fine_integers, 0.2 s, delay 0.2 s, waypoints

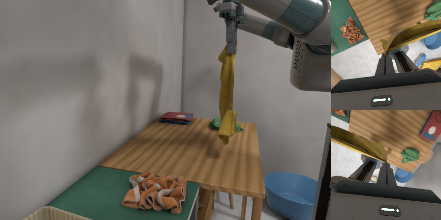R 381 -164 1249, -6 0 -100, 26 -97 -2, 3. L 383 111 1249, -6 0 -100, -26 -97 1, 3. Base. Camera 334 1135 1254, 28 -93 -24, -96 -29 1
38147,-16375,124874,-31050,-4061,988,256,38258,11096,124926,31087,-4130,-1014,274,0,0,0

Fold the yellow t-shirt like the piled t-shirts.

35023,-16676,124184,-30975,-4046,1648,0,35053,11334,124231,30973,-4114,-1674,0,1,7,0
